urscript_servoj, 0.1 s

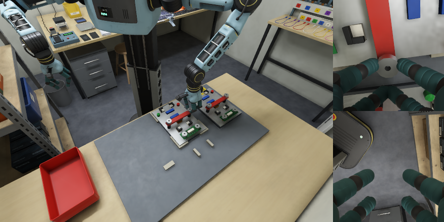R joints 64 72 -89 130 71 -83 113, 324 -256 193, -7 -6 -100, 61 -79 0, 31, tips 19 -23 131, 19 24 131, -19 24 131, -19 -23 131. L joints 43 96 -99 127 -127 51 -92, 214 393 86, -6 6 -100, -75 -66 0, 17, tips 19 16 130, 19 -17 130, -19 -5 130, -19 4 131. Torso joints 867. Base. Camera 810 428 716, -64 -19 -75, -27 96 -1
servoj([1.1172, 1.2595, -1.5453, 2.2772, 1.2312, -1.4399, 1.9670]) # right
rq_move(185) # right
set_thumb([0.019, -0.023, 0.131]) # right
set_index([0.019, 0.024, 0.131]) # right
set_middle([-0.019, 0.024, 0.131]) # right
set_ring([-0.019, -0.023, 0.131]) # right
servoj([0.7587, 1.6679, -1.7261, 2.2110, -2.2247, 0.8847, -1.6042]) # left
rq_move(216) # left
set_thumb([0.019, 0.016, 0.130]) # left
set_index([0.019, -0.017, 0.130]) # left
set_middle([-0.019, -0.005, 0.130]) # left
set_ring([-0.019, 0.004, 0.131]) # left
set_torso([0.867])
set_base([0.000, 0.000, 0.0000])

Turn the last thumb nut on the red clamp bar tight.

rq_move(184) # right
set_thumb([0.019, -0.024, 0.131]) # right
set_index([0.019, 0.023, 0.131]) # right
set_middle([-0.019, 0.023, 0.131]) # right
servoj([0.7444, 1.6690, -1.7129, 2.2149, -2.2547, 0.8805, -1.7937]) # left
rq_move(250) # left
set_thumb([0.019, -0.011, 0.115]) # left
set_index([0.019, 0.022, 0.104]) # left
set_middle([-0.019, 0.033, 0.098]) # left
set_ring([-0.019, -0.034, 0.098]) # left
set_base([0.000, 0.000, 0.0001])
